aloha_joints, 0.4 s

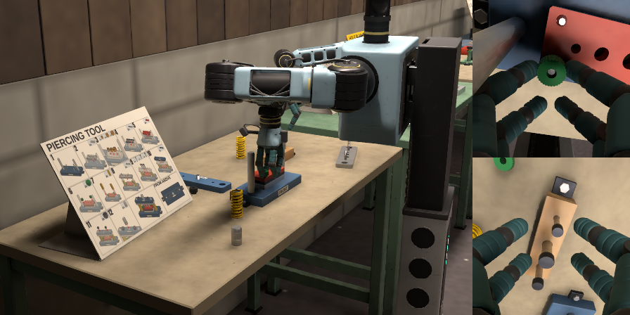R joints 81 82 -88 107 -93 83 18, 423 -399 119, 0 1 -100, -99 -13 0, 38, tips 19 -27 131, 19 27 131, -19 27 131, -19 -27 131. L joints 92 15 -107 112 -95 74 9, 333 -12 82, 0 0 -100, 3 -100 0, 20, tips 19 18 131, 19 -18 131, -19 -11 130, -19 11 129. Torso joints 740. Base. Camera -236 1608 665, 37 -88 -30, -92 -38 -1
[1.602, 0.269, -1.867, 1.963, -1.652, 1.292, 0.159, 0.18, 0.019, 0.018, 0.131, 0.019, -0.018, 0.131, -0.019, -0.011, 0.130, -0.019, 0.011, 0.129, 1.411, 1.428, -1.542, 1.871, -1.629, 1.450, 0.314, 0.34, 0.019, -0.027, 0.131, 0.019, 0.027, 0.131, -0.019, 0.027, 0.131, -0.019, -0.027, 0.131, 0.740, 0.000, 0.000, 0.000]

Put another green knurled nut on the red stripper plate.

[1.601, 0.268, -1.865, 1.960, -1.651, 1.295, 0.207, 0.18, 0.019, 0.019, 0.131, 0.019, -0.019, 0.131, -0.019, -0.013, 0.130, -0.019, 0.012, 0.129, 1.411, 1.428, -1.542, 1.872, -1.629, 1.451, 0.315, 0.35, 0.019, -0.027, 0.131, 0.019, 0.027, 0.131, -0.019, 0.027, 0.131, -0.019, -0.027, 0.131, 0.740, 0.000, 0.000, 0.000]
